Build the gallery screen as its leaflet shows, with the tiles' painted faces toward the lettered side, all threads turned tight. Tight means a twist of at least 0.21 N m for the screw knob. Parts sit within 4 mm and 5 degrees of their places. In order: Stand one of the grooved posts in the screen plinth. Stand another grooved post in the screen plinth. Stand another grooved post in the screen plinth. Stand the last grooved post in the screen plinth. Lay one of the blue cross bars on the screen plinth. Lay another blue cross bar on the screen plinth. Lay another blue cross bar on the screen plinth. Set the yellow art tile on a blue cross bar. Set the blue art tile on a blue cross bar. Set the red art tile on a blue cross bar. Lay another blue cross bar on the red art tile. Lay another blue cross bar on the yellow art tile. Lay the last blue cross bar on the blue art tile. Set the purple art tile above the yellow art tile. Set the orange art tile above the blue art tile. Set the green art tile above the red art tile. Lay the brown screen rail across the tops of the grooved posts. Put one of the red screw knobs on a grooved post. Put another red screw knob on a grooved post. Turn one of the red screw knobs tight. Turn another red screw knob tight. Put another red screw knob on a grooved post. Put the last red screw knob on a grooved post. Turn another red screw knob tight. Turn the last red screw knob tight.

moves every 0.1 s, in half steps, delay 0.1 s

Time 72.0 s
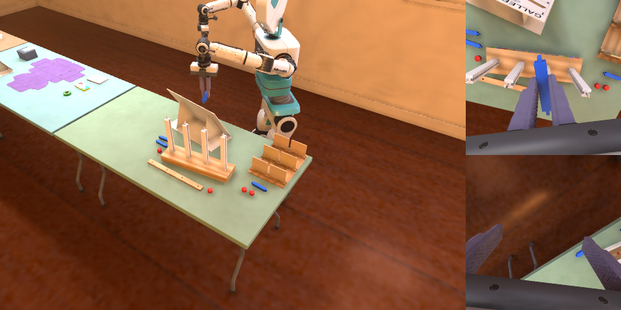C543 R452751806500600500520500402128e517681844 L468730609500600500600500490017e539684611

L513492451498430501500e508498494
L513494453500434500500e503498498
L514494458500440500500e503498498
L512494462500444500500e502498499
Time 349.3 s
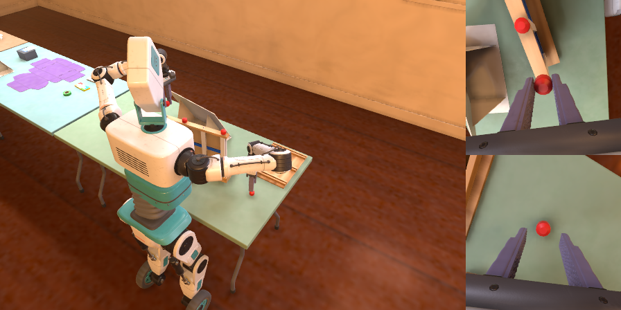C543 R529823539500600500473500404053e548719476 L414744613500600499443499418028e344699603

L490530514502476500500e486506496
L498526504502486500500
L500514500
hold
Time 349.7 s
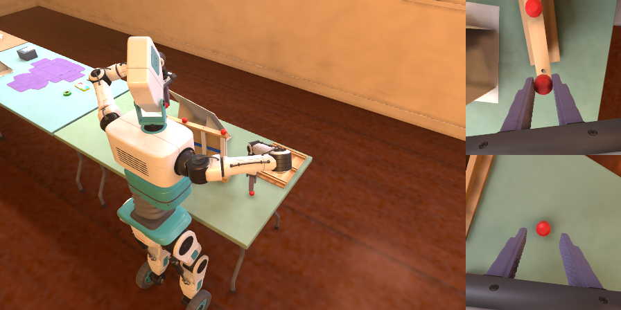C543 R529823539500600500473500404053e548719477 L412750616499600500457500410028e341701602

hold
hold
L500522500
L498544500
L496552500498500498500
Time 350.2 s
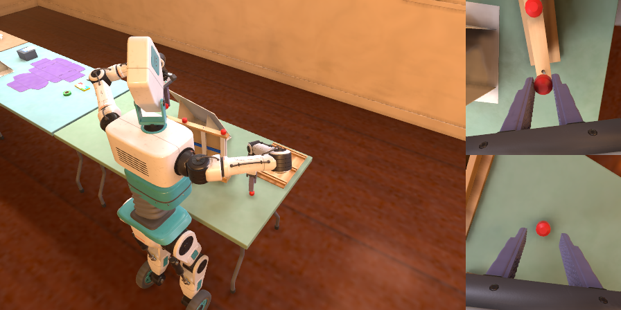C543 R529823539500600500473500404053e548719477 L412752616499600500457500410028e341702602

L496548500
L498530500
hold
hold
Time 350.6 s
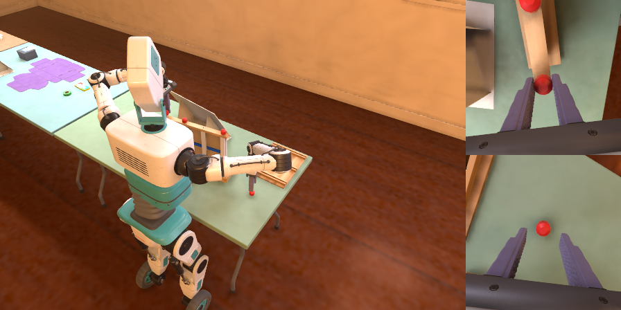C543 R529823539500600500473499404053e548719477 L411762615500600499457500410028e339706602

hold
L500500502
L502504502
L502510502
L500512500
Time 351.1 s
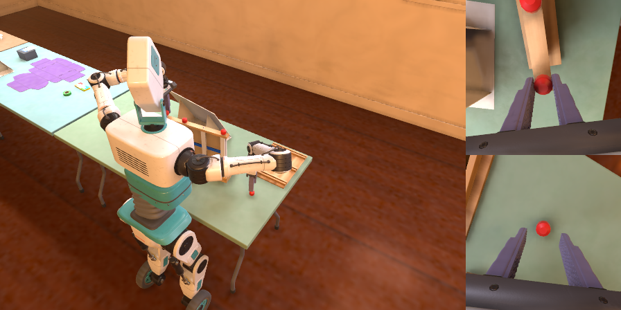C543 R529823539500600500473500404053e548719477 L412762616500600500457500410028e339706602

L500508500
hold
hold
L498506500500546500500
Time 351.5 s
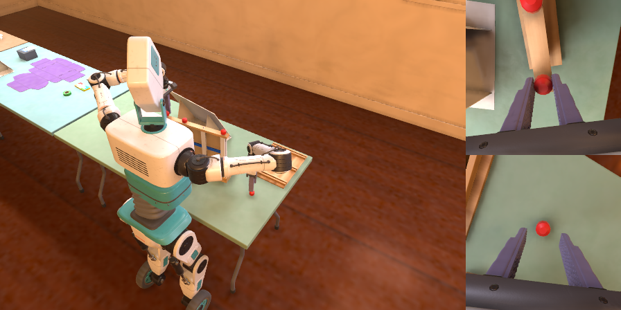C543 R529823539500600500473500404053e548719477 L412763616500600500457500410028e339706602

R500500502 L498504500500592500500e500502500
L498504500500608500500
L500504500500610500500
L500502500500612500500
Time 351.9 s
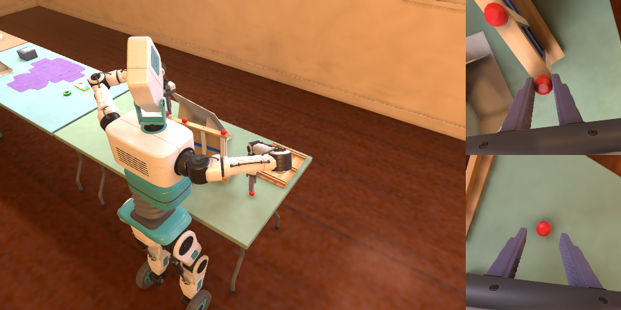C543 R529823539500600500473500404053e548719477 L412763616500600500416500445028e338707602

L500502500500604500500e500500500
L500500500500562502500
L500498500500522502500
L500500500500504500500
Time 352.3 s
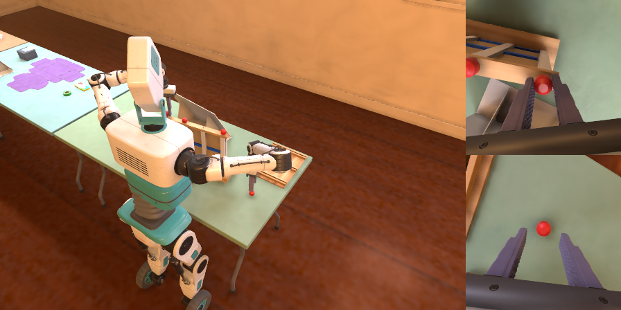C543 R529823539500600500473499404053e548719477 L412763616500600500401500511028e339707603

hold
hold
L500502500
L500504500
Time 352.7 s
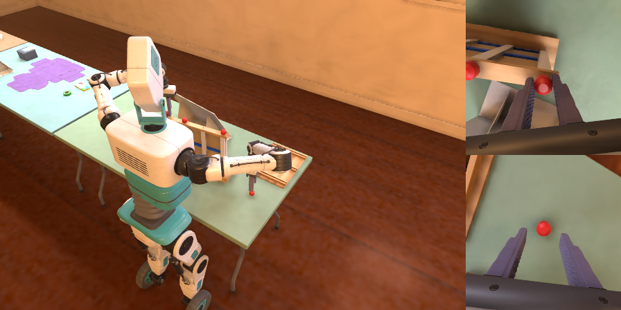C543 R529823539500600500473500404053e548719477 L412763616500600500401500513028e339708603

L500504500
hold
hold
hold
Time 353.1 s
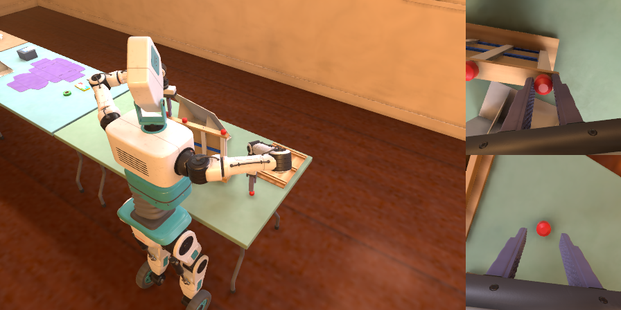C543 R529823539500600500473499404053e548719477 L412764616500600500401500513028e339708603

R500518500
R500536498
R500552498502500500500
R498558500
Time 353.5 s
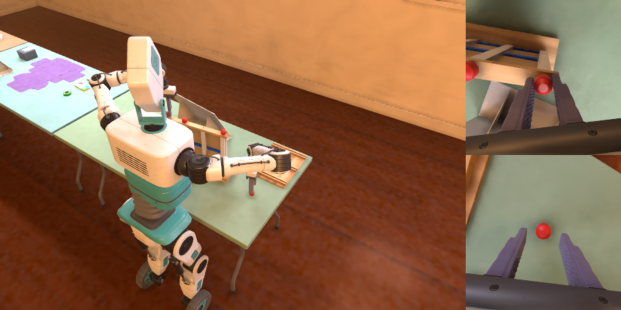C543 R529830539500600500473500404053e548723478 L412764616500600500401500513028e339708603

R498550500
R500534500
R502516500
hold
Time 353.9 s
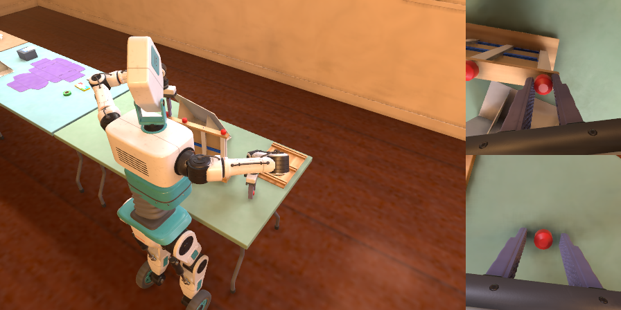C543 R528838539500600500473500404053e547727480 L412764616500600500401500513028e339708603

R500500500
hold
R498500500500500500460
R498500500500500500460
R500500500500500500460
hold
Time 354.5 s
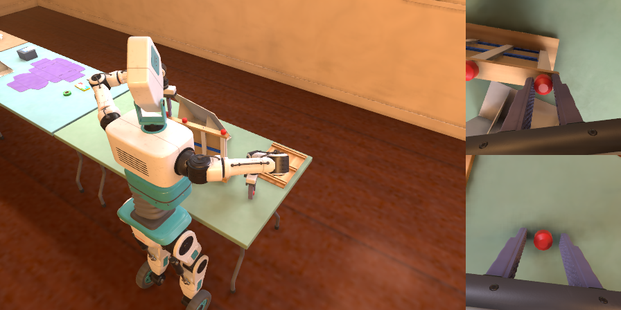C543 R528838539500600500473500404049e547727480 L412764616500600500401500513028e339708603

R500500500500500500462
hold
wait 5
R500490500
R500476500e502480498
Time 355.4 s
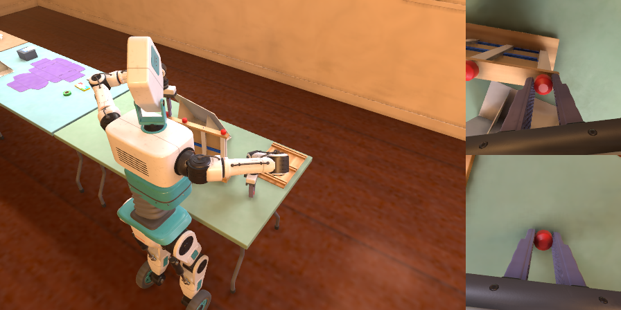C543 R528838539500600500473500404027e547727480 L412764616500600500401500513028e339708603

R502456500500496500500
R500436498498488500500
R500414498498480500500
R500400500500474500500
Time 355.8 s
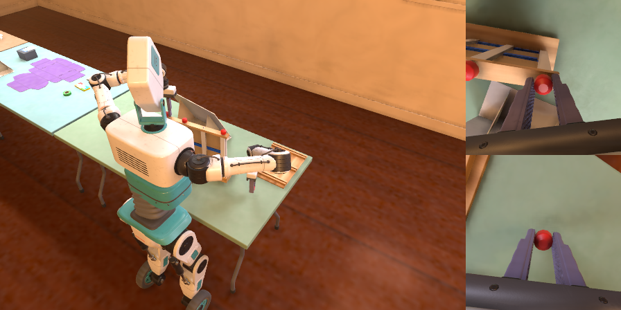C543 R528827539500600500480500402027e548722478 L412764616500600500401500513028e339708603

R500396500500468500500
R500394500498464500500e498454478
R500392500498462500500e496454480
R500392500498462500500e496462478
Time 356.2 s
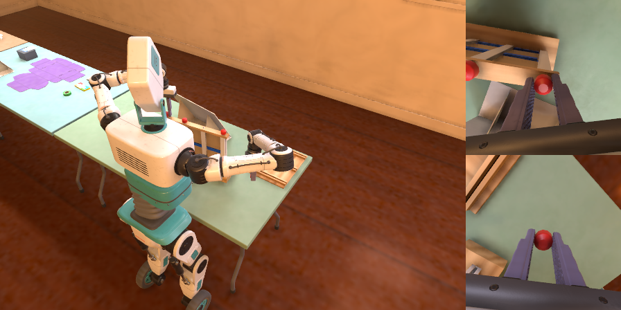C543 R529803539500600501505501400027e549712471 L412764616500600500401500513028e339708603

R500394500498462500500e494462484
R498396502498462500500e494464488
R488402508500462500500e492466502
R478414518500462502500e490464518
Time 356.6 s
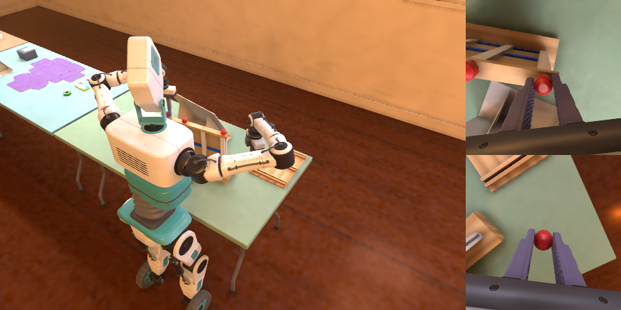C543 R527777540500600500537500407027e547702467 L412764616500600500401500513028e339708603

R459430533498462500500
R443446547498462500500
R431456558500462500500
R423462564500464500500
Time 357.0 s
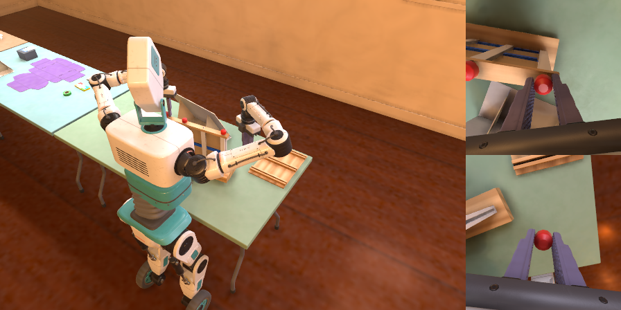C543 R518765547500600499560499420027e545696475 L412764616500600500401500513028e339708603

R421464564500464500500e466470581
R421466564502462502500e460472577
R421464564502462502500e456478575
R421464564502462500500e450482577
